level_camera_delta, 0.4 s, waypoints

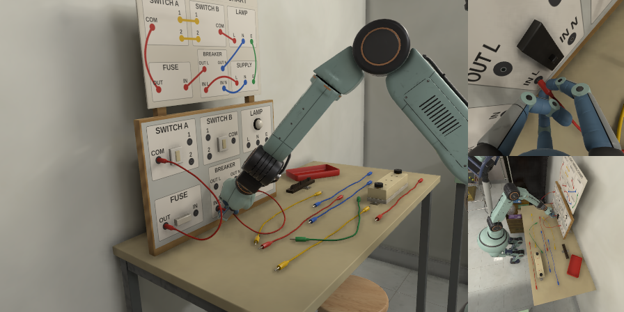R -52 371 989, -43 65 63, 62 72 -32, 17, tips 0 28 99, 10 3 144, -11 2 143. Base. Camera 425, -1 21 98, 100 6 0

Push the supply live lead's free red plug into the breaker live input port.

R498500502500500500513t500500502i510506499m490506499
